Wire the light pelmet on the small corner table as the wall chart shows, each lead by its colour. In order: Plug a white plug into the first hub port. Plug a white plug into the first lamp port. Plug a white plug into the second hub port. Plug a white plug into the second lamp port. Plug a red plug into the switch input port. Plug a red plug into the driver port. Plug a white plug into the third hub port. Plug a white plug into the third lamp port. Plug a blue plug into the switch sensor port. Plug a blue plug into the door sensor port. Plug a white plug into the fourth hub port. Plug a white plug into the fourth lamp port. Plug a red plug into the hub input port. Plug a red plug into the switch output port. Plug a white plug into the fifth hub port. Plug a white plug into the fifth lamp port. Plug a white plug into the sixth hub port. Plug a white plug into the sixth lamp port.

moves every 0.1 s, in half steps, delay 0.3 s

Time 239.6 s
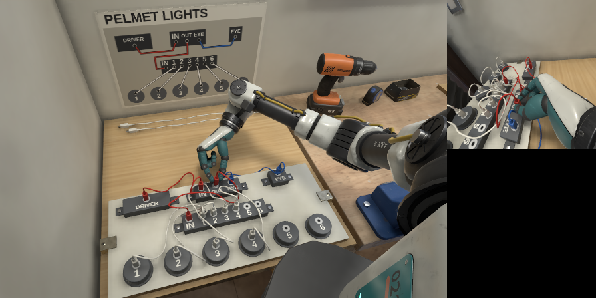C548 R503652363514564424402496479001t516534625i517557626m507544567r490541560l479540555e580610356

Rt501516495i503484494
Rt503526490i505475489m500500499
Rt503529487i505472485m500500498r500500499
R501502498t503529487i505471485r500501498l500500499
R501504496
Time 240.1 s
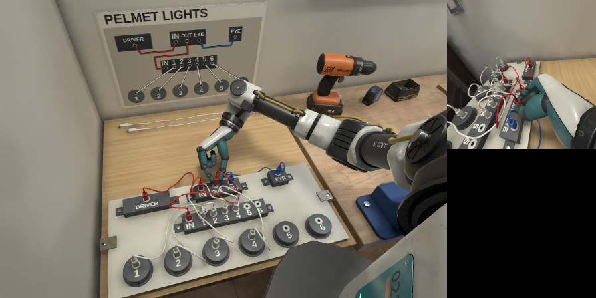C548 R503652363514564425402496479001t515534624i516556625m507545565r490542558l478541553e579610356

R501504496t503526489i504474487m500500499
R501504496t504529487i505471485
hold
hold
hold
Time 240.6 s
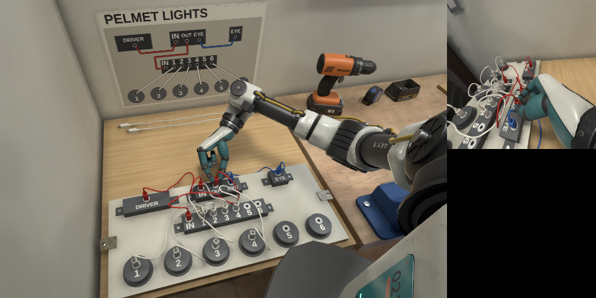C548 R504653363514564425402496478000t515535624i517556625m507545563r490543556l478541551e579610355

R499506497
R499510497
R500512496
R502514494
R504514495
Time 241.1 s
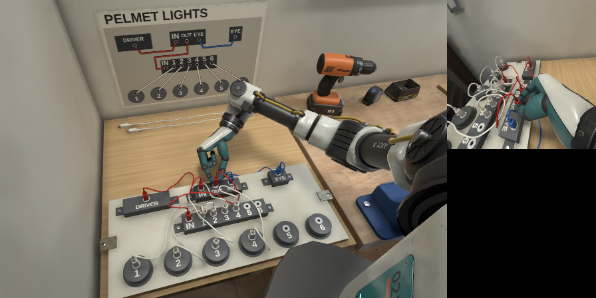C548 R503653363514564424402496479000t515535624i516556625m507545563r490543556l478541551e579610355

R504514495
R503510497
R503508497
hold
hold
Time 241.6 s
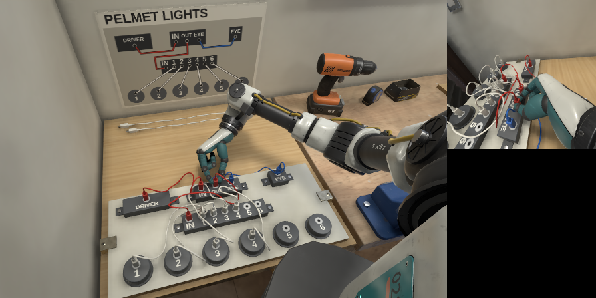C548 R503655363514564424402496479000t517536624i516556625m507545563r490543556l478541551e578611355

R501504496t501526489i505474487
R500500494t499514495i502487494m500498503r500498503l500500502
R500498494t498499499i500502499m500500506r500498507l501497505
R501496496t498494500i499508500m500499507r500498508l501498504
R501496496t498494500i499508500
Rt498495501i499507501m500500502r500499503l500500502
Rt499498500i499502500m500500502
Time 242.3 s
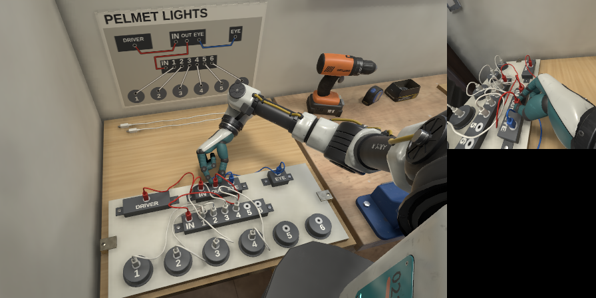C548 R503654363514564425402496479001t517535624i516557625m507544566r490541560l478540554e578611355

Rl500500502
Ri500499500m499500502l500500502
R498488506m499500502
R495472518502500501500
R491450533508504497500
R488432547514508491500
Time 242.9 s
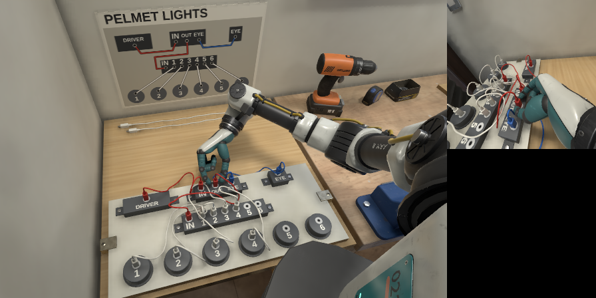C548 R503654363514564425402496478010t515529624i515565625m506543573r490540566l478539559e579610355

R489434551521514485500
R491452550526518482500
R497474546528520483500
R503488548528520483500
R510496551528520483500
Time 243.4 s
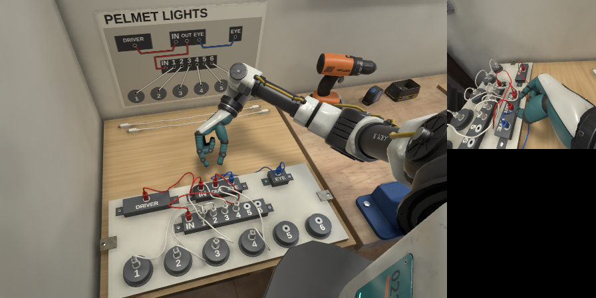C548 R501643372514570430401503483010t515529624i515565626m506543574r490540566l478539559e579605360

R515500555529522481500
R518504554529522481500
R520506555528522483500
R521508555528520483500
R525508557530522484500
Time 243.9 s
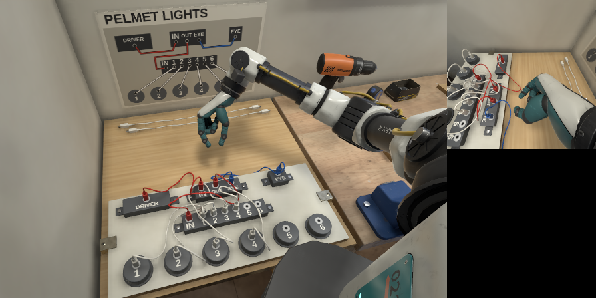C548 R503641386515582445402520504010t515529624i515565626m506543574r490540566l478539559e582600363

R526510555530522484500
R530510556530522484500
R528510554528520483500
R530510555530522484500
R531512553530522484500
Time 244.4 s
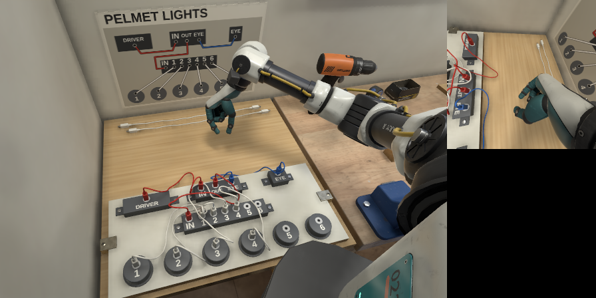C548 R509644403520592465410531531010t515529624i515565626m506543574r490540566l478539559e585599363

R534512552530522484500
R534510552529522486500
R536510552529522486500
R538510551530522484500
R537510549530522484500
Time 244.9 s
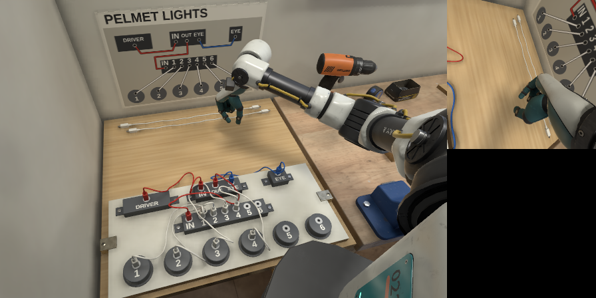C548 R517648416527595482422532553010t515529624i515565626m506543574r490540566l478539559e585601362

R537508549531522486500
R538510547531522486500
R537510544529520486500
R537510542530522484500
R537506542532522484500
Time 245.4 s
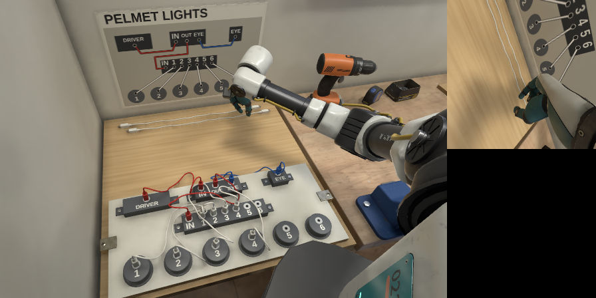C548 R527651430537593499438525574010t515529624i515565626m506543574r490540566l478539559e583605359

R536506540531522486500
R535506537531520486500
R533506532528520487500
R527504525524518488500
R519502518519514490500
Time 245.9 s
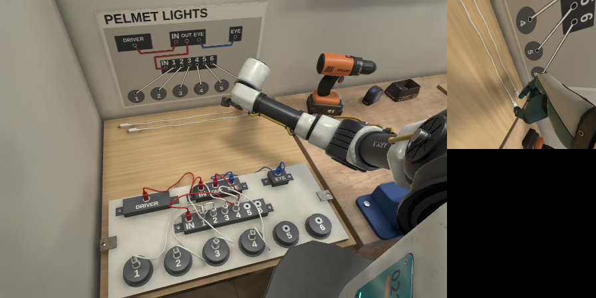C548 R537653442549586514456511589010t515529624i515565626m506543574r490540566l478539559e579610355

R513500511516508493500
R507500505510504495500
R504498500505502498500
hold
hold
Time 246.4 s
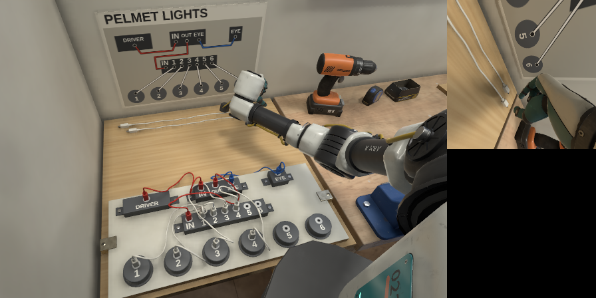C548 R543654449559577523469496595010t515529624i515565626m506543574r490540566l478539559e573613353

R501496498
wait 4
R501494498
hold
hold
hold
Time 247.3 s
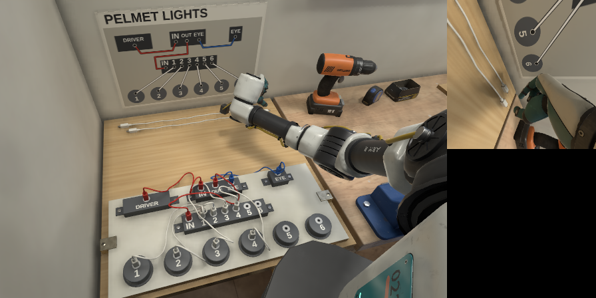C548 R544654450560576523469495595010t515529624i515565626m506543574r490540566l478539559e573613353

R506514496
R512532496500502500500
R514546497
R509542499
R503534497
R500522496
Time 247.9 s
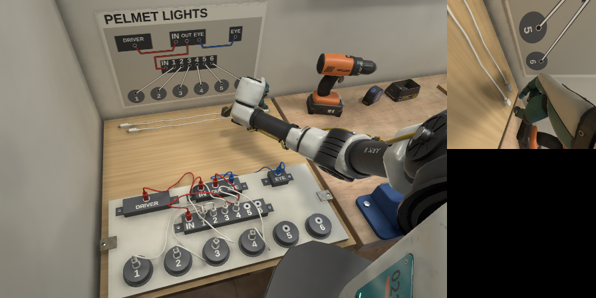C548 R545659450560577523470495595010t515529624i515565626m506543574r490540566l478539559e573614352

R499508497
R501500498
hold
hold
hold
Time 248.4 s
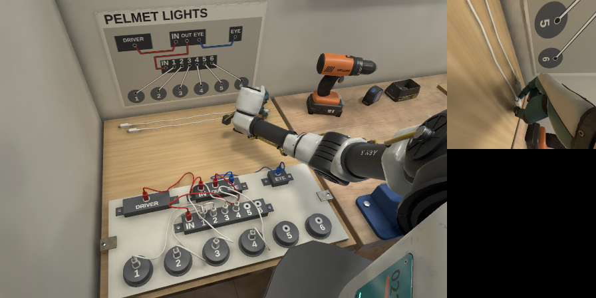C548 R546666450560576523470495595010t515529624i515565626m506543574r490540566l478539559e570615350

R500498500t501503501i501494500
R501498503
Rt500504500i500494500
Rt500506500i500494500
R501498498t500506500i500494500
Rt501502499i501497499
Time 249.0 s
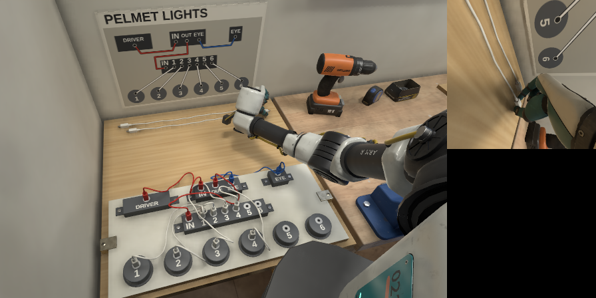C548 R546666450560576523470495595006t515531625i516560626m506543574r490540566l478539559e570615351

Rt501505498i501493497m500500499r500501499
Rt502510496i502490495m500500497r500500497l501501497
Rt502509497i501492497
Rm501500497r500500497
Rt502507498i501495499m501500497r500500497l500500498
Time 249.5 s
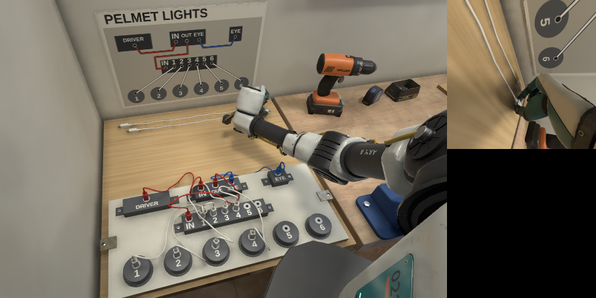C548 R546666450560576523470495595002t514533624i516556625m506543573r490540565l478539559e569615351

R501484498t502505499i501496499m500500497l500500498
R503462499502500501500m500500497r499501498
R497438492505492504500t501505499l500501499
R482424474508482507500
R469426452509472510500
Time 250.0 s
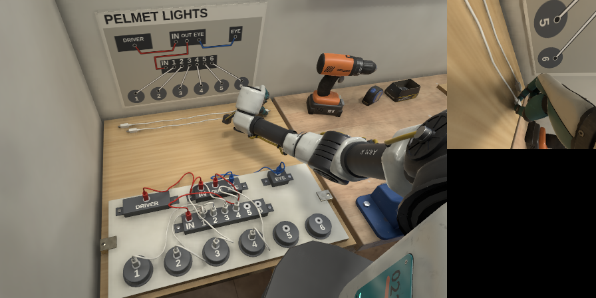C548 R546665450560577523470495595002t515533624i516557626m506544568r491540561l479540555e570615351

R459436433506466513500t501507498i501494498r500501499
R451446421502462516500t501508498i501493498m500501499l500500499
R447452411500462517500t501509497i501492497m500501498r500501498l500500498
R444460406494464517500t501510497i501490496m500500497r500501498
R441468402489466517500t501511497i501489496m500500497r500501498l500501498
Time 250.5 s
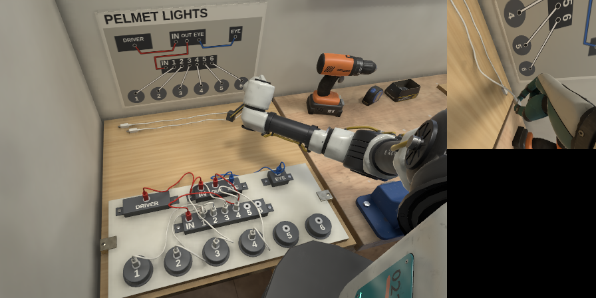C548 R540649441548579538452487587001t515534624i517556626m507544567r490541559l478541554e588612351

R439476402483468515500r500501498
R441484398479470515500m500501499
R443492399475472516500
R447498398473474515500
R452500407472476513500
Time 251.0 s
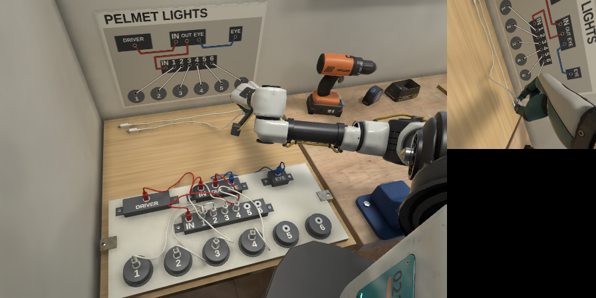C548 R525641418524587543431484570001t515534624i516556625m507545563r490543556l478542551e605602352

R461500423475480510500
R475500449483488506500
R487500473
Rt501507498i501492498
R496498499t502504499i501495499r500500501
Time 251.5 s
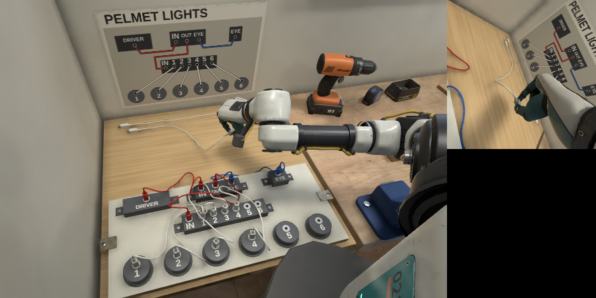C548 R513641396507596527419489558002t515534624i516556625m507545563r490543556l478542551e609599352

Rm500499502l501499502
Rt501505499m500499503r500499502
Rr500499502l501499502
R496500499
R494500498
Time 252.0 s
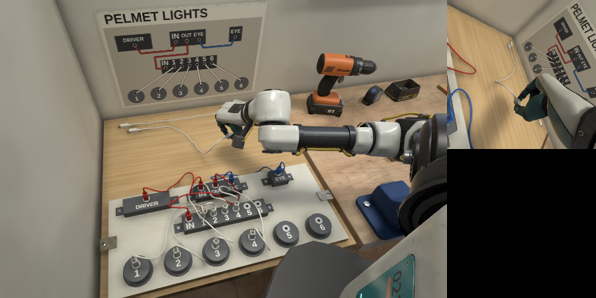C548 R513642394506597525419490557002t515534624i516557626m507545564r490543557l478541552e609600352

R494500498
hold
hold
B501499496
B504496483
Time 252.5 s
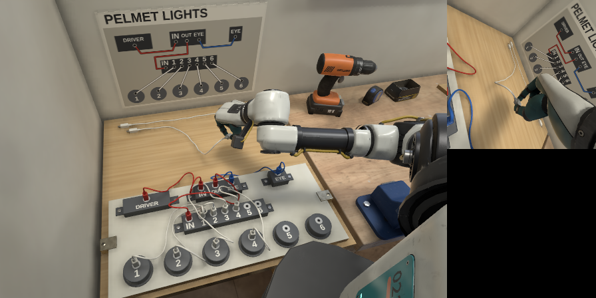C548 R512642394506597525419490558002t515533625i516557626m507544566r490542559l479541553e608602351

B508491465
B512486449
B513484442
B513485444
B510488455
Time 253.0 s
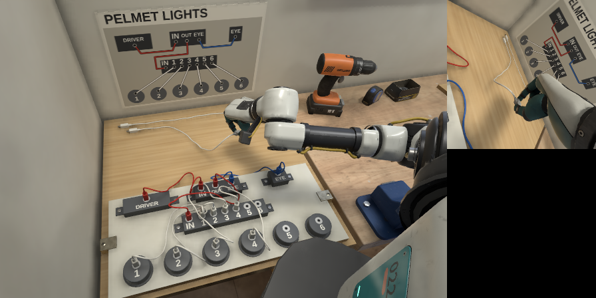C548 R521642399507597525423490563002t515533625i516557626m507544566r490542559l479541553e612602350

B506493473
hold
hold
R497496495
hold
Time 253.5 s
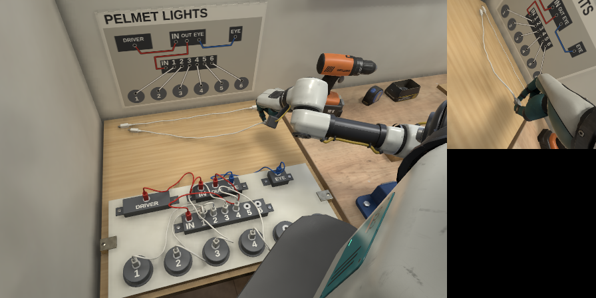C548 R542642411511597523434490574002t515533625i516557626m507544566r490542559l479541553e625602347

hold
hold
hold
hold
hold
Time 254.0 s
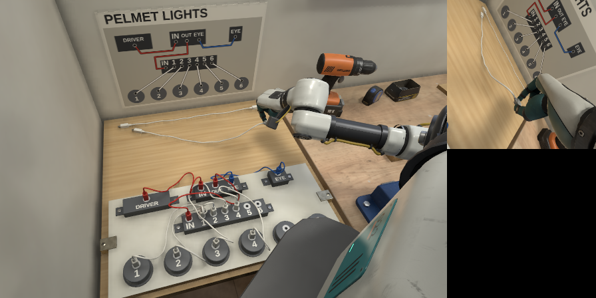C548 R542642410511597523433490574002t515533625i516557626m507544566r490542559l479541553e626602347

R486498484493496503500
R475498466487492506500
R462496446478488509500
R454492430474484512500
R449488422470482514500
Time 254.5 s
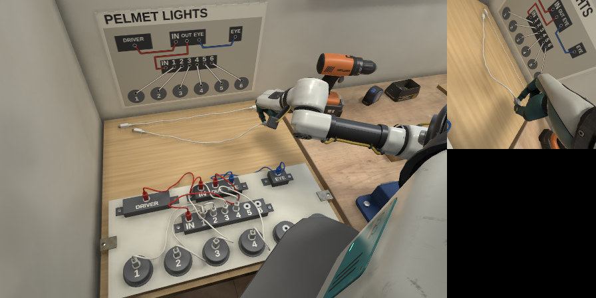C548 R540642408509597521432491573002t515533625i516557626m507544566r490542559l479541553e626602347

R451486420468482511500t500506498i501493497
R455484424466484509500t500508498i501492497
R458482427464484509500t500509497i501492497m500500499r500501499l500501499
R464480428464484509500t501510497i501491497m500500498r500501498l500501498
R468480429465484507500t502511496i502490496
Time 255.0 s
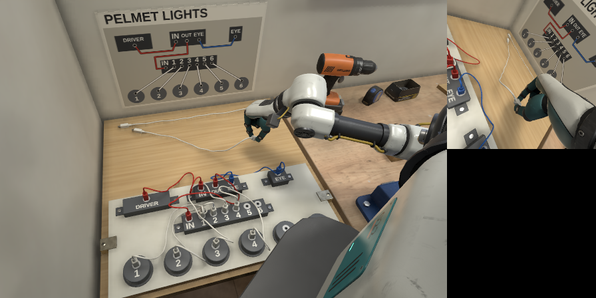C548 R529640388498600495423501563002t515533624i516556625m507544566r490542559l479541553e623603347

R472480427463486507500i502489496m500501498r500501498
R476480428463486507500t502511497
R483482427463488507500
R487486427463488507500
R493494426463488507500
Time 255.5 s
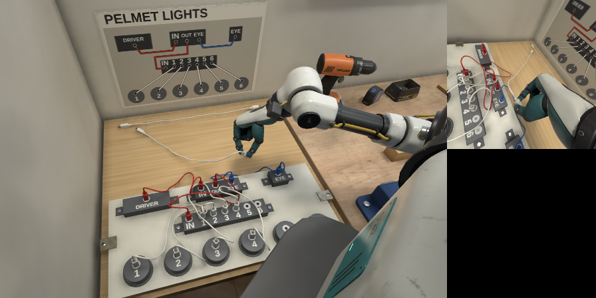C548 R522636371494594468415513552002t515534624i516556625m507545564r490543556l478542551e622601351

R498502431464490509500
R509520443468496513500
R514536458471504520500
R518548476480512525500
R516548490488516527500
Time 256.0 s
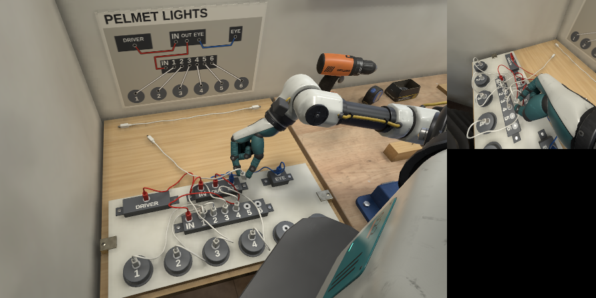C548 R521634352493580440410521538002t515534624i516556625m507545563r490543556l478542551e624595354

R515538494496518528500
R511526494500518526500
R507518495501516520500t501508498i501493498
R505512497502514516500t501505499i500496499m500499501r500499500
R503504496500510510500m500499502r500499502l500499501
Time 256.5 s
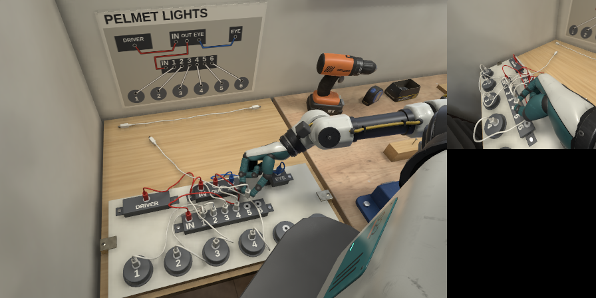C548 R525644347468567433412504547002t515534624i516556625m507545563r490543556l478542551e634580354

R500500498501506506500l501499502
Ri501494498m500500502
R496500497
hold
Rr500499501l500500501
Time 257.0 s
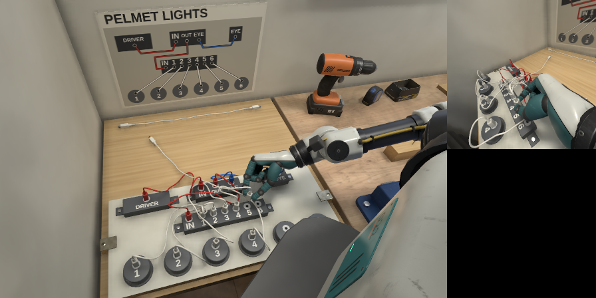C548 R526646347457564437416496553002t515534624i516557626m507544565r490542558l479541553e636578353

hold
hold
hold
R493496495
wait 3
R496510497
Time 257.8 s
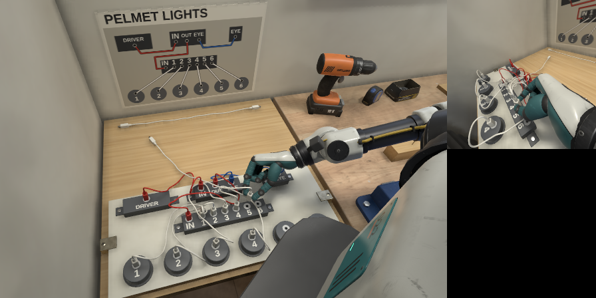C548 R526646347457564437416496553002t515533625i516556626m507545566r490541559l479541554e636578353

R496522497
R494528497
R495524495
R496516497
R496510497
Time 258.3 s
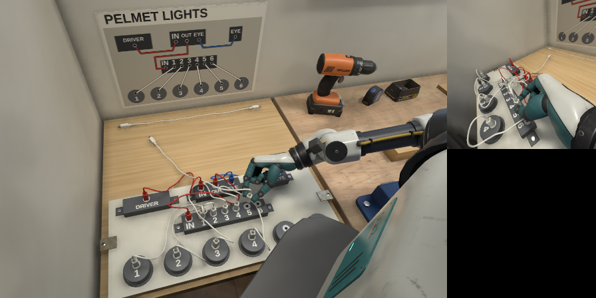C548 R526648347457564437416496553002t515533625i516556626m507545566r490541559l479541554e637584349

hold
hold
hold
R496500499t500509497i501492497
Rt501514495i502488495m500500499r499501499l500500499
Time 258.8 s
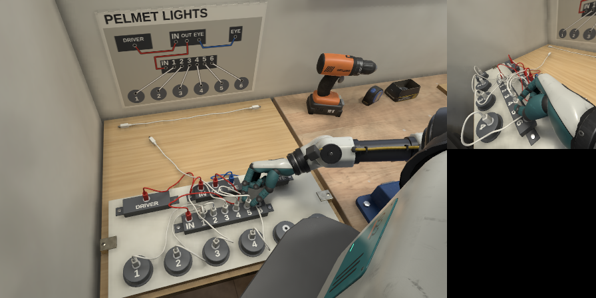C548 R525653347456564437416495553002t515533625i516556625m507545566r490541559l479541554e637592342

R496502499i502487495m500500498r499501498l500501498
R496504497r500501498
R496506497t501514495i503486495m500500498r500501498l500501498
R496506497t501517494i503483493
Rt501520493i503480492
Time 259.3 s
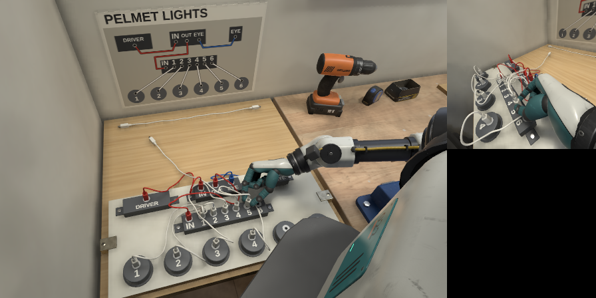C548 R526653347457564437416496553001t515534624i516556625m507545565r490542558l478541553e637593341

Rt501522491i503477489r500500499
Rt502525490i503475488
Rt502528488i500473486
Rt503528488
R496502497
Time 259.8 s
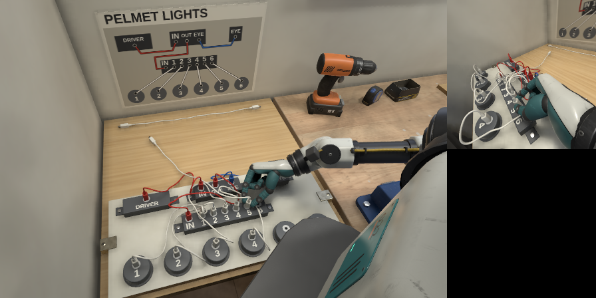C548 R526654347457564437416496553000t516535624i520555625m507545563r490543556l478542551e637593341

hold
hold
R496506499
R496510501
R498514500
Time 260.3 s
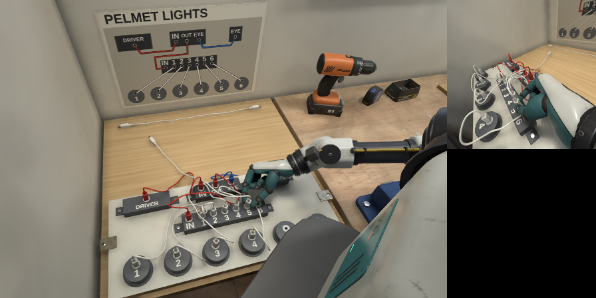C548 R526654347457564437416496553000t515535624i517555625m507545563r490543556l478542551e637593341

R498516498
R500516498
R500516498
R499512496
hold
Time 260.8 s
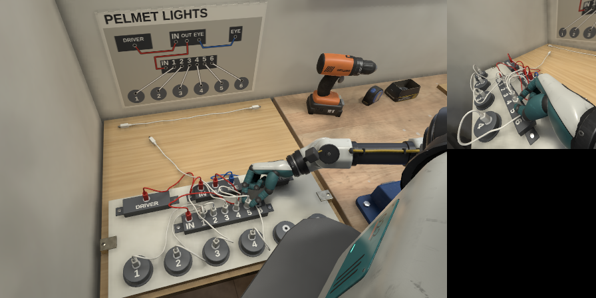C548 R525655347456564437416495553000t517535624i517555625m507545563r490543556l478542551e637595340

hold
R497504493t500514495i502485494
R495498493t500499500i500499500
R497496493t500498500i500502500
R497496491t501496500i500504500
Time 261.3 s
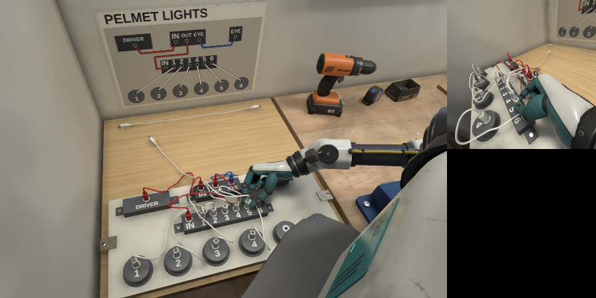C548 R526656347456564437416495553000t517535624i517556625m507545563r490543556l478542551e636596339

R497496493t500495500i499507499m500500502r500499502l500499501
Rt499497500i499506499m500499505r500497503l500500503
Rm500499504r500498506l500499504
Ri499501500m499499506r500499504l501497504
Rt499500501m499500505l501498505
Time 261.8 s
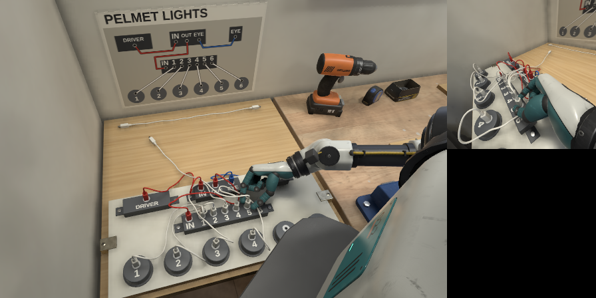C548 R526655346457564437416496553008t517530624i516562625m507544565r490542557l478541552e637595339

Rm500500505r500500502
Rm500500502r500500502
R498498502m500500502r500500502l500500502
Rr500500502
Rr500500502
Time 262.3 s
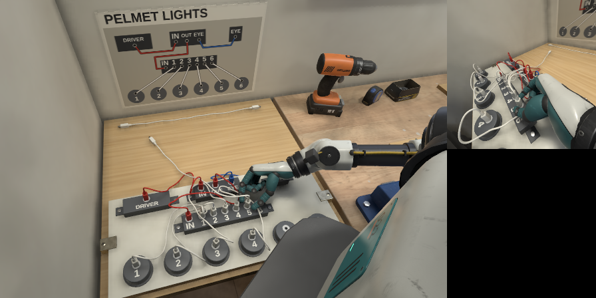C548 R526655346457564437416496553010t515529625i515565625m507543573r490540563l478539558e637595339

hold
Rr500500501
hold
R499494504501500496500
R506484515503502492500
R509470522504498488500
R503458521505488482500
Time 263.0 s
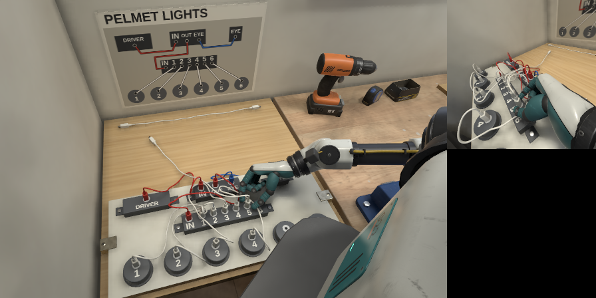C548 R526655347457564437416496553009t515530625i515565625m506543574r490540566l478539560e637595340

R492458513505480479500
R485466506507474479500
R486472502511468481500
R486466500512466486500
R485462504515464492500
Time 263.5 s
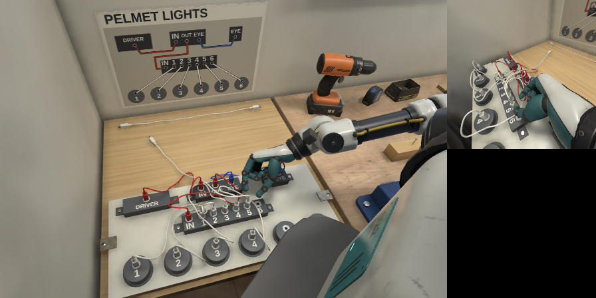C548 R528648352471572436411505546009t515530625i515565625m506543574r490540566l478539560e634577356

R482464510519464497500
R477468519520468503500
R469472532523470508500
R461474547525472512500
R453478560526474514500
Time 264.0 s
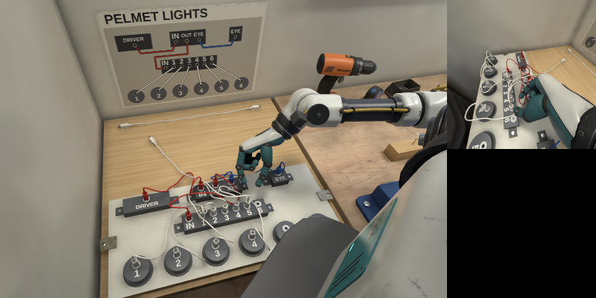C548 R526640353496581442402509519009t515530625i515565625m506543574r490540566l478539560e629584358

R446480565528476514500
R440486566528478514500
R434492565530480517500
R426498564530480517500
R420504559530480515500
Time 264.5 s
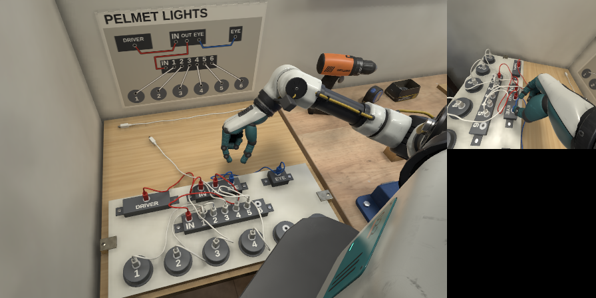C548 R514635370497593463400495495009t515530625i515565625m506543574r490540566l478539560e608608355

R418508550532480515500
R423514543532480515500
R427518542534482515500
R434520539534484515500
R434522535534484515500
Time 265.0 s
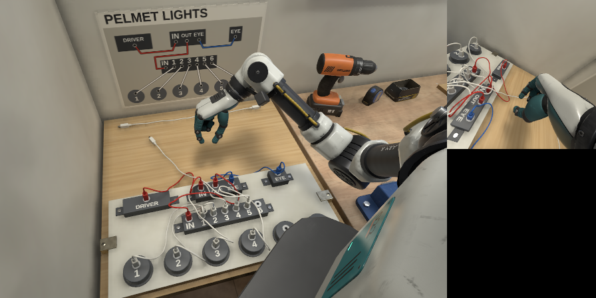C548 R494637385489598486404485475009t515530625i515565625m506543574r490540566l478539560e578620351

R435522531534484515500
R433524528534484515500
R437524527536484514500
R439526527536484514500
R440526523536484514500
